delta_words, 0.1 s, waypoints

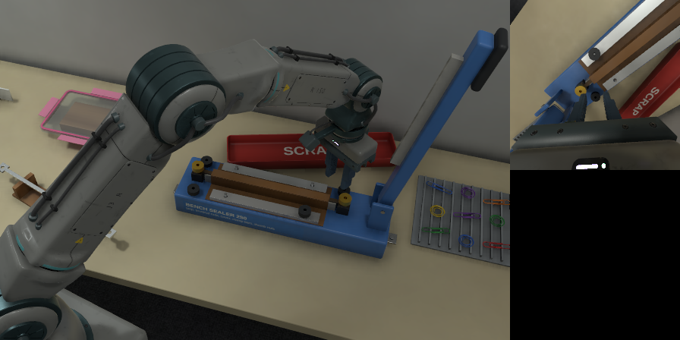R 175 824 717, 1 100 0, -64 1 77, 30. Base. Camera 951, 1 75 66, 100 -2 0

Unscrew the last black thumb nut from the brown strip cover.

R left 16 near 11 tipaway 1 cw 52 B500500500
